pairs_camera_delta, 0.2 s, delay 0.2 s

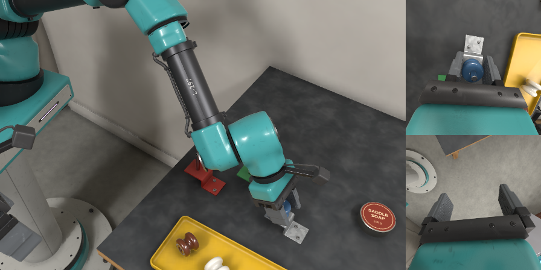R -263 124 554, 38 62 69, 67 33 -67, 94. L 170 156 839, 38 81 45, -58 59 -56, 39. Camera 773, 2 -68 -73

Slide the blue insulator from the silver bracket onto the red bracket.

L: position x=+0 y=-18 z=-19 grip=-39
